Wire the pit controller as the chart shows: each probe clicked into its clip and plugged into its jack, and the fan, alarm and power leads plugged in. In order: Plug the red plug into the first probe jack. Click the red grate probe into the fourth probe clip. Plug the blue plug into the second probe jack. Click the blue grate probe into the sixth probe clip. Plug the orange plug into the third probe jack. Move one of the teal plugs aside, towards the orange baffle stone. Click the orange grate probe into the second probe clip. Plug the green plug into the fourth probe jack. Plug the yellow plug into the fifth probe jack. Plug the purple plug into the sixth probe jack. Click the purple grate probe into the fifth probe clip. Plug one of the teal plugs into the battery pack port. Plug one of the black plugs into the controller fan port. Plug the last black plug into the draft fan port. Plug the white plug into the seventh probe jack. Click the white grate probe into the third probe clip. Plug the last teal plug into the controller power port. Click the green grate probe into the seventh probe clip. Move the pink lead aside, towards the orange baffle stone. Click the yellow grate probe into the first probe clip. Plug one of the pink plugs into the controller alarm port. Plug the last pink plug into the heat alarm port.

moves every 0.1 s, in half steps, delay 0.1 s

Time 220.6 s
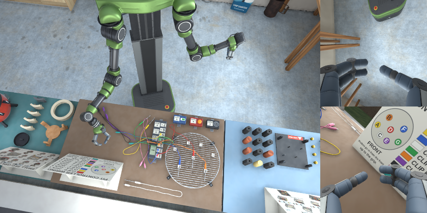C566 R400863335520543412428446457023t500479630i512519630m488519630e415828453 L649859525487596473511528595023t500521629i512480631m488481631e573828511

R498448501e500448498 L500448502e500450500
R498434501e500444498 L498434501e502444500
R498434501e500444498 L498434501e502444500
R500438502e500444500 L500438502e502444500
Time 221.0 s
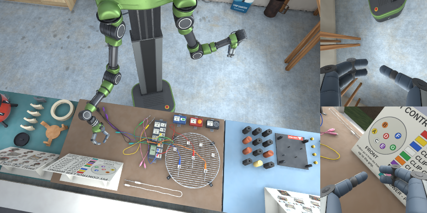C566 R400855335520543412428446457023t500479630i512519630m488519630e415821453 L649850525488596473511528595023t500521629i512480631m488481631e574822512

R500440502e500444500 L500440502e502444500
R500442502e500444500 L500442502e500444500
R500442502e500444500 L500444502e500444500
R498446501e500444500 L498446501e500444500
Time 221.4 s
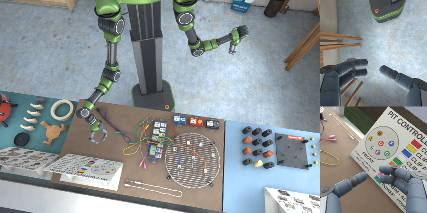C566 R400846335520543412428446457023t500479630i512519630m488519630e415812453 L649842525488596473511528595023t500521629i512480631m488481631e574813512

R498446501e500444500 L498446501e500444500
R498444501e500444500 L498444501e500444500
R500444502e500444500 L500444502e500444500
R500448502e500444500 L500448502e498444500
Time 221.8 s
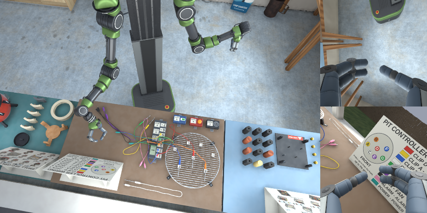C566 R400836335520543412428446457023t500479630i512519630m488519630e415803453 L649832525487596473511528595023t500521629i512480631m488481631e574804512

R500458502e500446500 L500458502e496448499
R500474502e500462500 Le496464499
hold
hold
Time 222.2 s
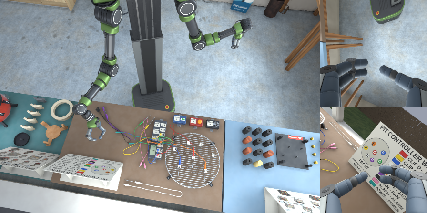C566 R400830335520543412428446457023t500479630i512519630m488519630e415795453 L649826525487596473511528595023t500521629i512480631m488481631e573795511

hold
hold
B501502500
B503509500
L500498502 B507521500
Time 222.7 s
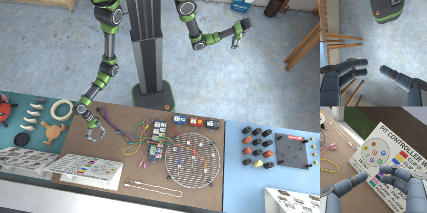C566 R400830334520543412428446457023t500479630i512519630m488519630e416794452 L649826524488596473511528595023t500521629i512480631m488481631e574795511

B512534500
R512494501 B517544500
B519551500
B521556499
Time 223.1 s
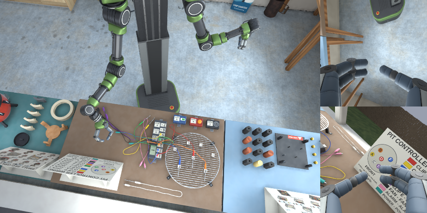C566 R416830332521543412428446457023t500479630i512519630m488519630e429794451 L665825522488596473511528595023t500521629i512480631m488481631e588795509

B521558499
B521556500
B519551500
B516543500
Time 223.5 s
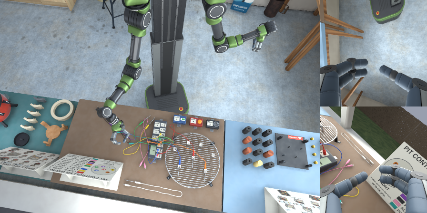C566 R443830328520544412428446457023t500479630i512519630m488519630e455794447 L693826518487596473511528595023t500521629i512480631m488481631e613795505

B512534500
B509523500
B504511500
R491500502
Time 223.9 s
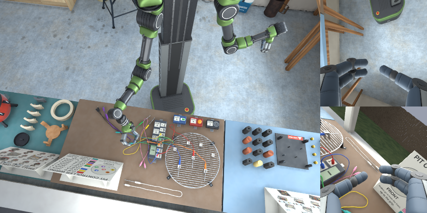C566 R457830326520544412428446457023t500479630i512519630m488519630e471794444 L707826516487595473511528595023t500521629i512480631m488481631e629795503

hold
hold
hold
hold
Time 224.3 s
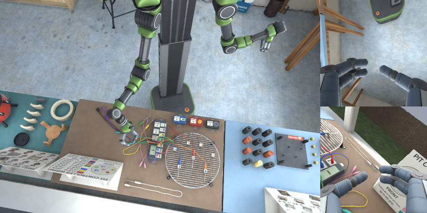C566 R455830326520543412427447457023t500479630i512519630m488519630e472794444 L705825516488596473511528595023t500521629i512480631m488481631e630795503

hold
hold
hold
hold
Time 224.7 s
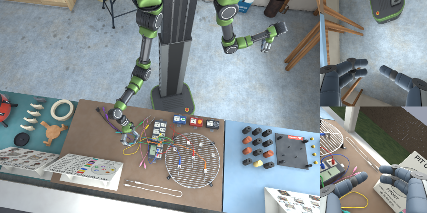C566 R457830326520544412428446457023t500479630i512519630m488519630e472794444 L706826516487596473511528595023t500521629i512480631m488481631e630795503

hold
hold
hold
hold
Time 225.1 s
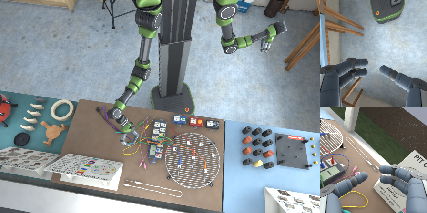C566 R456830326520543412428446457023t500479630i512519630m488519630e472794444 L706825516488596473511528595023t500521629i512480631m488481631e630795503

R484508521506502501500
R465522541511506505500
R438538571519510507500
R418552593527514509500
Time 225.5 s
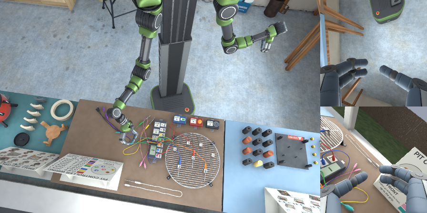C566 R453832330518547414428447456023t500479630i512519630m488519630e472794445 L706826516487596473511528595023t500521629i512480631m488481631e630795503

R407558606530516510500
R403564613534518511500
R400564615537520509500
R400564617539522508500
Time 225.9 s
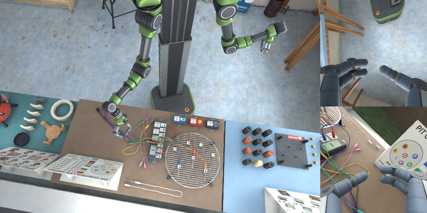C566 R438842346508561421427450454023t500479630i512519630m488519630e471796451 L706825516487596473511528595023t500521629i512480631m488481631e630795503

R402564617542524507500
R402562617542524507500
R402560617544526505500
R401560619545526503500
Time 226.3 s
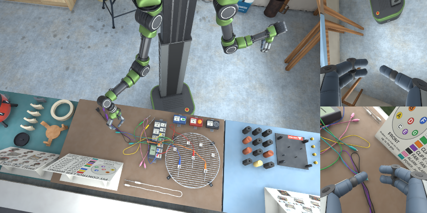C566 R422853365496577436422458453023t500479630i512519630m488519630e469797455 L706825516487596473511528595023t500521629i512480631m488481631e630795503

R401558619545526501500
R403558622546528499500
R403556622548528500500
R404554624548528500500
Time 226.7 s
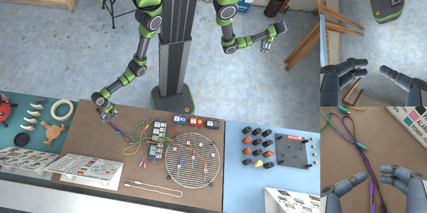C566 R406862384488590458416468456023t500479630i512519630m488519630e464795455 L706825516487596473511528595023t500521629i512480631m488481631e630795503

R407550623546526499500
R414546616544524499500
R430536596535518499500
R451524570527514499500
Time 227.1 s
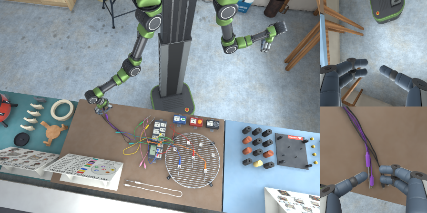C566 R391871404484597483410479462023t500479630i512519630m488519630e454791453 L706825516487596473511528595023t500521629i512480631m488481631e630795503

R471512542516508500500
hold
R496502509
hold
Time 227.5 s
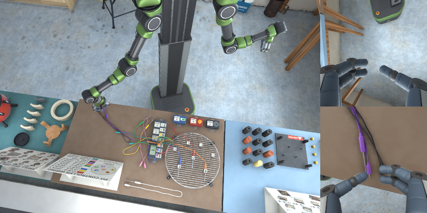C566 R386874411484598493408483464023t500479630i512519630m488519630e448788451 L706825516488596473511528595023t500521629i512480631m488481631e630795503

hold
hold
R500504494
R498508485500502500500
R496516474
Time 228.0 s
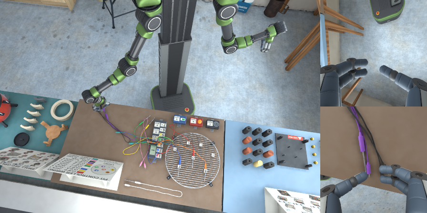C566 R386874411484598494408483464023t500479630i512519630m488519630e448788451 L706825516487596473511528595023t500521629i512480631m488481631e630795503

R494524467500504500500
R494532466500504500500
R496536468500504500500
R497538479
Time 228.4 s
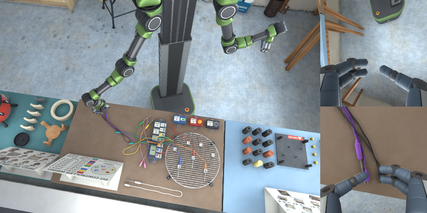C566 R385877407484598494408483466023t500479630i512519630m488519630e444784446 L706825516487596473511528595023t500521629i512480631m488481631e630795503

R499536489
R500526498
hold
R505504503
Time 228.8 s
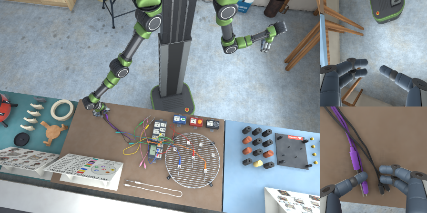C566 R385883403484598495407483467023t500479630i512519630m488519630e436777440 L706825516487596473511528595023t500521629i512480631m488481631e630795503

R511500505
R516500508
R520500509
R517500513
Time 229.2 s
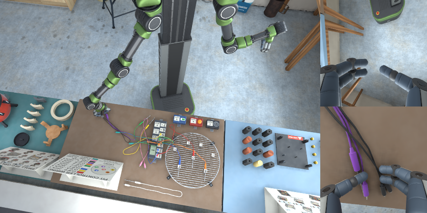C566 R386884403484599494407483467022t500480629i512519630m488519630e438779441 L706825516488596473511528595023t500521629i512480631m488481631e630795503

R512500518
R505500522
R498498524
R496494524
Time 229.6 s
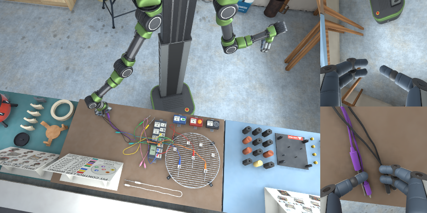C566 R388884405484599494407483467022t500480629i512519630m488519630e443783445 L706825516487596473511528595023t500521629i512480631m488481631e630795503

R496490524
R498488524
R498488522
R497488520
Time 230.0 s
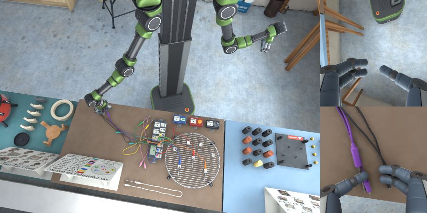C566 R388883409484598494407483467022t500480630i512519630m488519630e445785448 L706825516488596473511528595023t500521629i512480631m488481631e630795503

R498492516
hold
hold
R500498502
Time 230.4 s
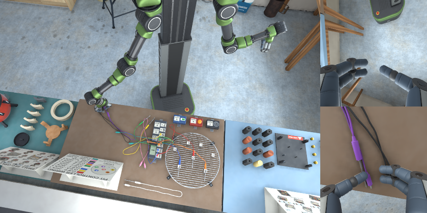C566 R387881412484598494407483467022t500480630i512519630m488519630e447787450 L706825516487596473511528595023t500521629i512480631m488481631e630795503

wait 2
R500498506500496500500
R501498511500492500500
R501498519500484500500
R500500523498480500500
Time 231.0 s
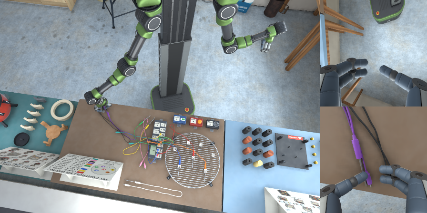C566 R387881412484598494408483465022t500480630i512519630m488519630e447787450 L706825516487596473511528595023t500521629i512480631m488481631e630795503

R499504520498482500500
R498510514500488500500
R498510508
R495506503
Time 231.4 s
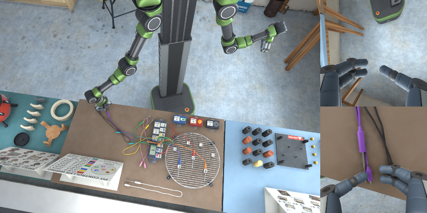C566 R387882415484598492412483457022t500480630i512519630m488519630e448788452 L706825516487596473511528595023t500521629i512480631m488481631e630795503

R492502498500498500500
R489500495
R489502495
R487502495
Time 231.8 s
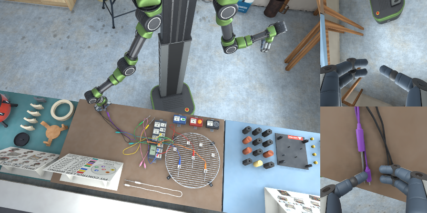C566 R386883415485598492412483455022t500480630i512519630m488519630e446787451 L706825516487596473511528595023t500521629i512480631m488481631e630795503

R487506495
R489508495
R492508498
R498506501
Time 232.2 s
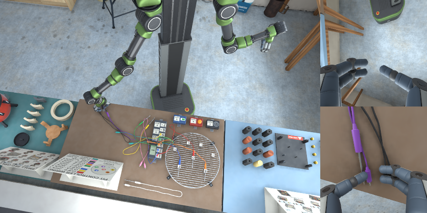C566 R385883414485598492412483455022t500480629i512519630m488519630e443785449 L706825516487596473511528595023t500521629i512480631m488481631e630795503

R505504505
R513502507
R516500508
R518500511
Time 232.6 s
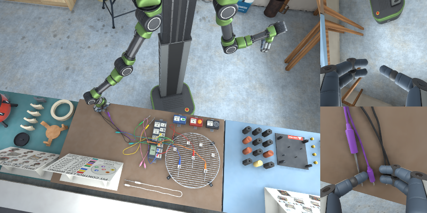C566 R385884414485598492412483455022t500480630i512519630m488519630e443785449 L706825516488596473511528595023t500521629i512480631m488481631e630795503

R515498508
R509496504
hold
hold
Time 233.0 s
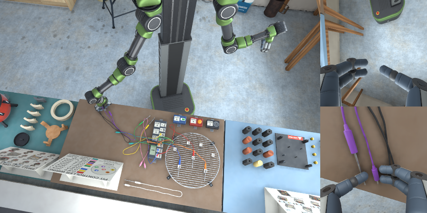C566 R387884415485598492412483455022t500480629i512519630m488519630e446787451 L706825516487596473511528595023t500521629i512480631m488481631e630795503

hold
hold
hold
hold
